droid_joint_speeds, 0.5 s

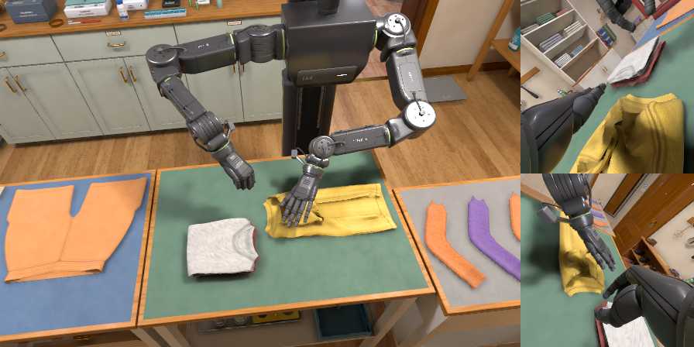R joints 96 81 -102 113 101 -48 -21, 468 -304 924, 1 1 -100, 68 73 2, 10, tips 12 24 105, 13 55 105, 6 36 63, -8 34 56, -18 33 50. L joints 65 7 -91 92 16 -59 69, 516 -158 834, 25 -16 -96, -81 51 -29, 23, tips 47 -87 62, 22 -120 81, 4 -126 89, -15 -122 82, -33 -103 71. Torso joints 672. Base. Camera 1080 -286 1695, -64 3 -77, 9 99 -4

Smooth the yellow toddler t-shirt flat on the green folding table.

[-0.21, -0.02, 0.05, -0.16, 0.66, 0.02, -0.99, 0.88, 0.000, 0.000, 0.000, 0.000, 0.000, 0.000, 0.000, 0.000, 0.000, 0.000, 0.000, 0.000, 0.000, 0.000, 0.000, 0.24, 0.18, -0.20, -0.09, 0.61, 0.75, -0.62, 0.71, 0.000, 0.000, 0.000, 0.000, 0.000, 0.000, 0.000, 0.001, 0.001, 0.000, 0.000, 0.000, 0.000, 0.000, 0.000, -0.001, 0.000, 0.000, 0.000]
